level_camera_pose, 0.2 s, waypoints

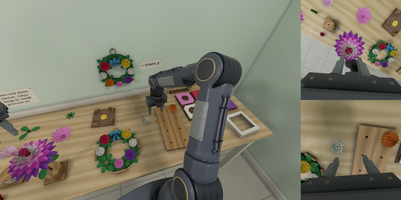R 33 615 511, -1 100 -1, 92 1 39, 67. L -458 380 213, 0 100 0, 77 0 63, 36. Base. Camera 723, 0 72 70, 100 0 0
R508654378499600499592501539067 L385595303500600500577500563036 B500500500

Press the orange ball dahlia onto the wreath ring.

R520654386500600500588500547067
